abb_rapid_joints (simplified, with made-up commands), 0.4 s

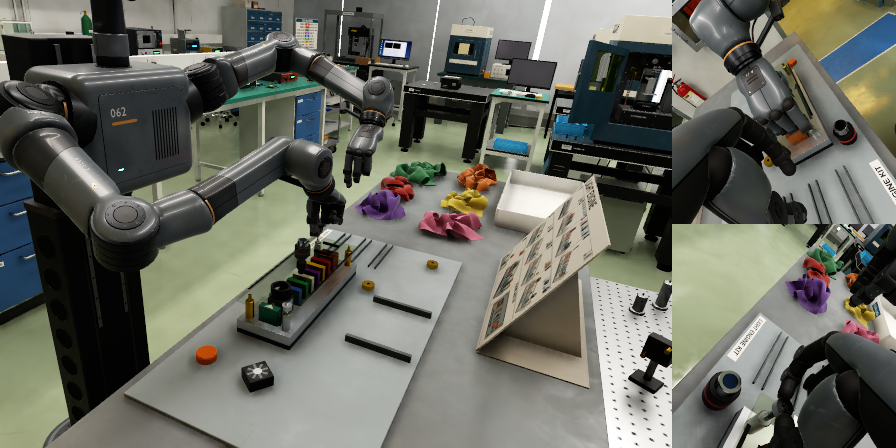R joints 60 21 -59 102 71 -68 -9, 459 168 100, 0 -1 -100, -2 100 -1, 4, tips 17 31 107, 25 60 108, 6 44 66, -13 42 59. L joints 101 104 -117 100 -35 64 92, 467 319 188, 0 0 -100, -18 98 0, 14, tips 17 -25 124, 25 -67 124, 6 -44 75, -13 -40 66. Torso joints 654. Base. Camera 888 -692 545, -38 83 -40, 89 44 7
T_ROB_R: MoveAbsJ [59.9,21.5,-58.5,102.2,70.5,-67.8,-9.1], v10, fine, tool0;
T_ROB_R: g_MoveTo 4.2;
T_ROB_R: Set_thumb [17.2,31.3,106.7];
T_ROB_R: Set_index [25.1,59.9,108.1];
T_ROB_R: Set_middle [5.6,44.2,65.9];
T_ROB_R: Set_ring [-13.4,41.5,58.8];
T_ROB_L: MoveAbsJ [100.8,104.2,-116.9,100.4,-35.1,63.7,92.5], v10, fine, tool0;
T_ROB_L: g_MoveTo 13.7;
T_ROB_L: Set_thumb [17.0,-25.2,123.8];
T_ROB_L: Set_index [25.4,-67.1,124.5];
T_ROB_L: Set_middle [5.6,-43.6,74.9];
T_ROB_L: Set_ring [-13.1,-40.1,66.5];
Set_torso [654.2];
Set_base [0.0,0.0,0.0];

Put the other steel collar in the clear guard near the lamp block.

T_ROB_R: MoveAbsJ [59.5,21.8,-59.3,102.8,68.8,-67.0,-9.0], v20, fine, tool0;
T_ROB_R: g_MoveTo 0.5;
T_ROB_R: Set_thumb [18.1,34.1,105.7];
T_ROB_R: Set_index [25.2,57.2,107.0];
T_ROB_R: Set_middle [5.6,44.2,66.6];
T_ROB_R: Set_ring [-13.3,41.6,58.8];
T_ROB_L: Set_thumb [17.1,-25.2,123.9];
T_ROB_L: Set_index [25.1,-67.2,124.5];
T_ROB_L: Set_middle [5.6,-43.6,74.8];
T_ROB_L: Set_ring [-13.1,-40.4,66.5];
